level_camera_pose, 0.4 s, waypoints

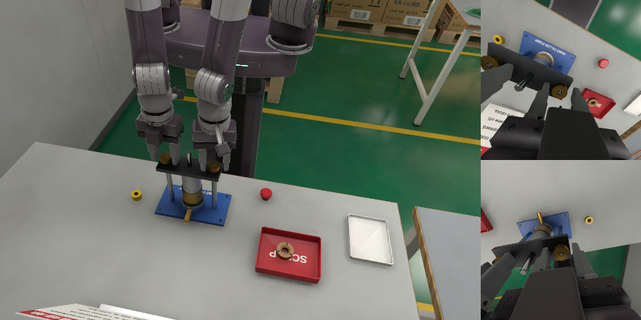R -160 581 576, 0 100 0, -98 0 20, 44. L -35 579 553, 0 100 1, 100 0 6, 44. Base. Camera 1596, 3 71 70, 100 -5 0
R460645394500600500402500520044 L491645388500600501600500506044 B500500500

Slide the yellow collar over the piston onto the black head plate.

R452636395500600500401500514044 L501632392500600501599500515044
